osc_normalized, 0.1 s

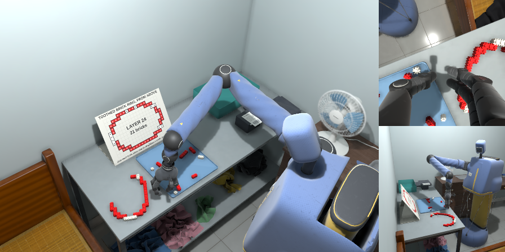R 647 113 840, 9 10 -99, 61 78 13, 23, tips 0 -23 177, 15 21 178, -15 22 178. Base. Camera -61 921 2320, 41 -59 -69, -80 -60 3

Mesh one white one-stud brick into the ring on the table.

[-0.039, -0.051, -0.001, 0.000, 0.000, 0.000, 0.71, 0.000, 0.000, 0.000, 0.000, 0.000, 0.000, 0.000, 0.000, 0.000, 0.000, 0.000, 0.000]
